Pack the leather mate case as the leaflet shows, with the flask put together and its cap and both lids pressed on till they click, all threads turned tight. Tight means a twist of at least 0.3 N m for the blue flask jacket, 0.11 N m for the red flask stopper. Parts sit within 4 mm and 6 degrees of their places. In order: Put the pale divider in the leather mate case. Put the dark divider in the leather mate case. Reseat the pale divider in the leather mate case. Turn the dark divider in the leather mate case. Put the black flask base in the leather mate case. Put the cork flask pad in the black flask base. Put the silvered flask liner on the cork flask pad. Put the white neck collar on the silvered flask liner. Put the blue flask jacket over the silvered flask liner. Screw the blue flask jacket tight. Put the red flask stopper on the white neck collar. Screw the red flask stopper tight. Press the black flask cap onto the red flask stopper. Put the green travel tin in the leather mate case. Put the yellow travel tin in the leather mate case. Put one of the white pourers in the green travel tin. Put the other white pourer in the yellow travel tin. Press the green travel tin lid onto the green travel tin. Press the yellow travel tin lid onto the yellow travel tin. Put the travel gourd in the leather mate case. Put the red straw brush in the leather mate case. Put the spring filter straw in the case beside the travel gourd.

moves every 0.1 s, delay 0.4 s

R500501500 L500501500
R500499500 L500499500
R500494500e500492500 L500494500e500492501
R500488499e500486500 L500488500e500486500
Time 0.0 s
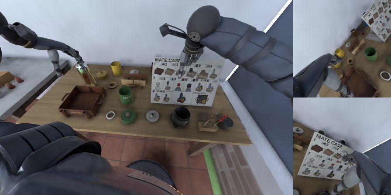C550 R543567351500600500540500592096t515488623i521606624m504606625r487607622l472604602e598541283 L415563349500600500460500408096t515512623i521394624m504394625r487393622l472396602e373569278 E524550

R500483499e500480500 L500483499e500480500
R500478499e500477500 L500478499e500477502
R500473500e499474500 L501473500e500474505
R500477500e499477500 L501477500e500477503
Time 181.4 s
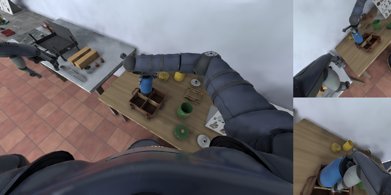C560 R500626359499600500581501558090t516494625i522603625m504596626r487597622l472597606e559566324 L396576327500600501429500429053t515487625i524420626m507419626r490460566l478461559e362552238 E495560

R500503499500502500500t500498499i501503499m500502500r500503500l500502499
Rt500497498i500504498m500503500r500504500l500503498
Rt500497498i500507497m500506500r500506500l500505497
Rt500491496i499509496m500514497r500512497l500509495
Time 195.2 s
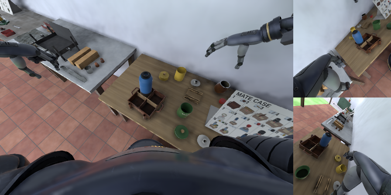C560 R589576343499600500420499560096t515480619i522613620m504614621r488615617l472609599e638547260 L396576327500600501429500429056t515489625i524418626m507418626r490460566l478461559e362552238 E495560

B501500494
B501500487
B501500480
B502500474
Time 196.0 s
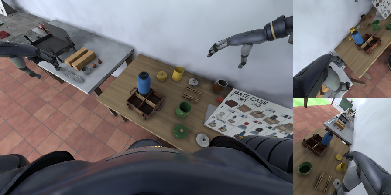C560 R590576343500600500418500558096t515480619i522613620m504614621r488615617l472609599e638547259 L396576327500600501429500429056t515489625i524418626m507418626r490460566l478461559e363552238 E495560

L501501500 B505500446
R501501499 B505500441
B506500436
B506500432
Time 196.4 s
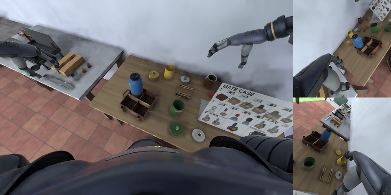C560 R590576343500600500418500558096t515480619i522613620m504614621r488615617l472609599e639547257 L396576327500600501429500429056t515489625i524418626m507418626r490460566l478461559e363553241 E495560

B507500428
R501501499 L501501500 B507500424
B507500421
B507500418
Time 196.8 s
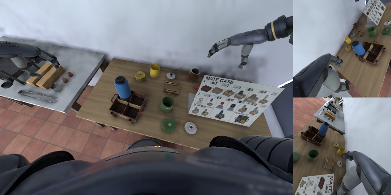C560 R590575343500600500418500558096t515480619i522613620m504614621r488615617l472609599e639547256 L396576327500600501429500429056t515489625i524418626m507418626r490460566l478461559e363553242 E495560

B508500416
B508500415
B508500414
B508500413
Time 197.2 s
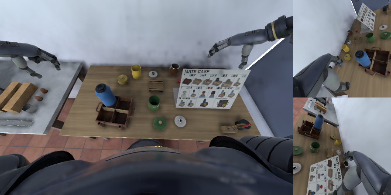C560 R590576342500600500418500558096t515480619i522613620m504614621r488615617l472609599e638547259 L396576327500600500429500429056t515489625i524418626m507418626r490460566l478461559e363553238 E495560

B508500413
B508500413
B508500415
B507500416
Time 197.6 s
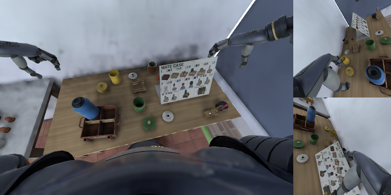C560 R590576342500600500418500558096t515480619i522613620m504614621r488615617l472609599e638547259 L396576327500600500429500429056t515489625i524418626m507418626r490460566l478461559e363553238 E495560

B507500418
B508500421
B508500425
B507500428
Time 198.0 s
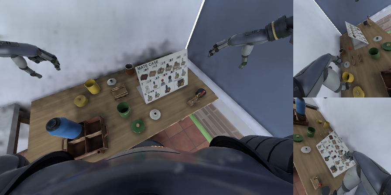C560 R590576342500600500418500558096t515480619i522613620m504614621r488615617l472609599e638547259 L396576327500600500429500429056t515489625i524418626m507418626r490460566l478461559e362553238 E495560

B506500431
B506500436
B506500441
B505500447
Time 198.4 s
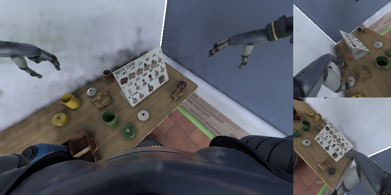C560 R590575342500600500418500558096t515480619i522613620m504614621r488615617l472609599e638547259 L396576327500600500429500429056t515489625i524418626m507418626r490460566l478461559e362553239 E495560

R499501501 L499501500 B504500452
L499501499 B504500458
B504500465
R499501500 B503500471
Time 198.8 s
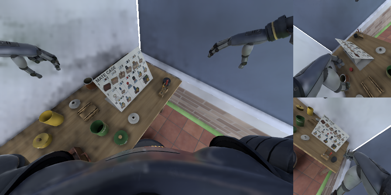C560 R590576342500600500418500558096t515480619i522613620m504614621r488615617l472609599e639547257 L396576327500600501429500429056t515489625i524418626m507418626r490460566l478461559e363553241 E495560

B502500477
L499501499 B502500483
R499501500 B502500490
L499501499
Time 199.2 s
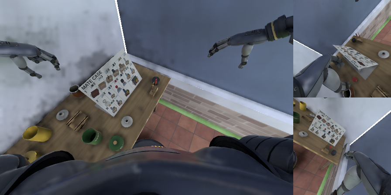C560 R590575343500600500418500558096t515480619i522613620m504614621r488615617l472609599e638547259 L396576327500600501429500429056t515489625i524418626m507418626r490460566l478461559e362553238 E495560

hold
hold
hold
hold
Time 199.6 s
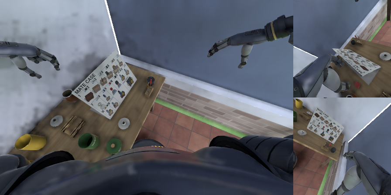C560 R590576343500600500418500558096t515480619i522613620m504614621r488615617l472609599e638547260 L396576327500600501429500429056t515489625i524418626m507418626r490460566l478461559e362553238 E495560

hold
L495512508500498500500
L490525516500496500500
L486538521500494500500
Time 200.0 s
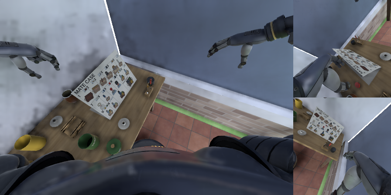C560 R590576343500600500418500558096t515480619i522613620m504614621r488615617l472609599e638547260 L396576327500600501429500429056t515489625i524418626m507418626r490460566l478461559e362552238 E495560

L485546523500493500500
L486551521500494500500
L488553518500495500500
L490554516501496500500
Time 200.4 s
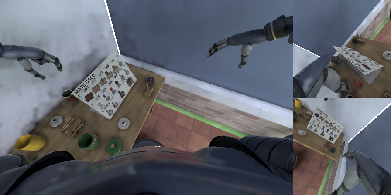C560 R590576343500600500418500558096t515480619i522613620m504614621r488615617l472609599e638547260 L393583331500600500432500426056t515489625i524418626m507418626r490460566l478461559e362554240 E495560

L492555514501496501500
L493555511500497501500
L494556509500497500500
L495557507
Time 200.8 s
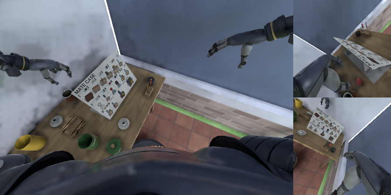C560 R590576343500600500418500558096t515480619i522613620m504614621r488615617l472609599e638547260 L387605340500600500439500421056t515489625i524418626m507418626r490460566l478461559e364561244 E495560

L497557505e508520510
L498556504500499500500
L498553503
L499545501501499501500
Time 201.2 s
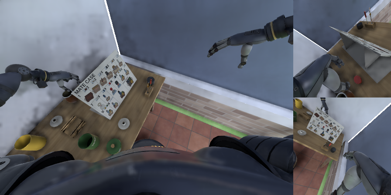C560 R590576343500600500418500558096t515480619i522613620m504614621r488615617l472609599e638547259 L384629345500600500443500418056t515489625i524418626m507418626r490460566l478461559e366570248 E495560

L500533500
R501501499 L500517500
L500506500500500500500
hold
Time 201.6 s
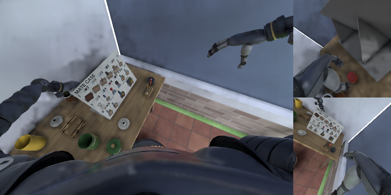C560 R590576343500600500418500558096t515480619i522613620m504614621r488615617l472609599e638547259 L383653346501600499443500418056t515489625i524418626m507418626r490460566l478461559e371581253 E495560

hold
hold
L500500500
L500507500
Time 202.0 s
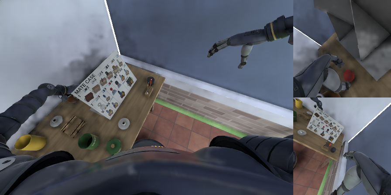C560 R590576343500600500418500558096t515480619i522613620m504614621r488615617l472609599e638547259 L383659346500600500444500417056t515489625i524418626m507418626r490460566l478461559e373585254 E495560

L500518500
L501524500
L500523501
L500516500
L500508499
hold
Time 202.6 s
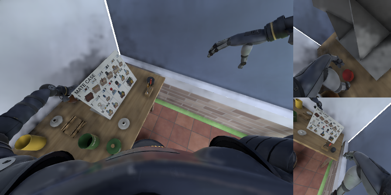C560 R590576343500600500418500558096t515480619i522613620m504614621r488615617l472609599e638547259 L383664347500600500444500417056t515489625i524418626m507418626r490460566l478461559e375588256 E495560

hold
Lt500495500i500504500m500506500
hold
Lt500495500i500505500m500506500
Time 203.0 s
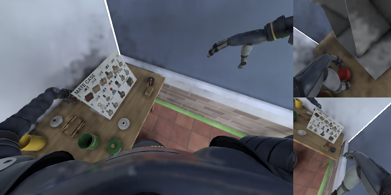C560 R590576343500600500418500558096t515480619i522613620m504614621r488615617l472609599e638547259 L383669346500600500444500417056t515489625i524418626m507418626r490460566l478461559e377591256 E495560

Lt500496500i500506500m500506500
Lt500496500i500506500m500506500
Lt500496500i500507500m500506500
Lt500500499i500507499m500501499
